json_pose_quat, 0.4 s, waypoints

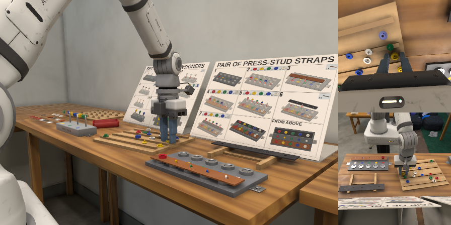R 570 209 25, 0 0 -100, 6 -100 0, 27. Camera 65 -409 212, 63 77 -13, 77 -64 -2
{"arm": {"position": [0.570, 0.209, 0.025], "rotation": [0.001, -1.000, -0.030, 0.001], "gripper": 0.027}}

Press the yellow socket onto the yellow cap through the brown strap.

{"arm": {"position": [0.570, 0.209, 0.024], "gripper": 0.000}}
